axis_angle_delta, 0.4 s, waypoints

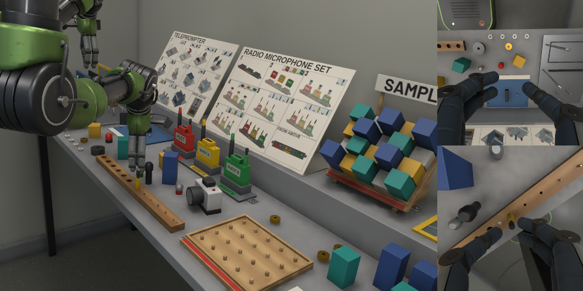R 299 -21 88, -4 -6 -100, -53 -85 7, 20, tips 0 -19 146, 12 18 147, -12 18 146. L 328 399 272, 0 0 -100, 10 99 -1, 31, tips 0 25 145, 12 -23 147, -12 -24 146. Base. Camera -111 -848 501, 59 73 -36, 79 -60 8

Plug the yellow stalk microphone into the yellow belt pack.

right position: 0.0 0.0 -3.8; gripper: 2.0; thumb: 0.0 0.0 0.0; index: 0.0 0.0 0.0; middle: 0.0 0.0 0.0
left position: 0.1 0.1 0.0; gripper: 3.1; thumb: 0.0 -0.1 0.0; index: 0.0 0.0 0.0; middle: 0.0 0.1 0.0
base: 0.1 0.0 0.0
